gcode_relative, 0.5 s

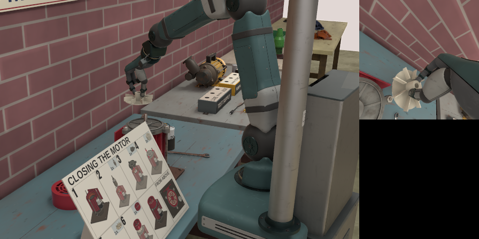R 582 -153 265, -1 -16 -99, 100 -9 1, 10, tips 15 29 124, 15 63 125, 7 45 62. Base. Camera -362 1032 720, 52 -79 -34, -83 -56 2

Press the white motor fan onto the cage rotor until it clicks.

G91 G1 X-70.7 Y56.0 Z7.2 A0.0 B0.0 C4.6 S0.0
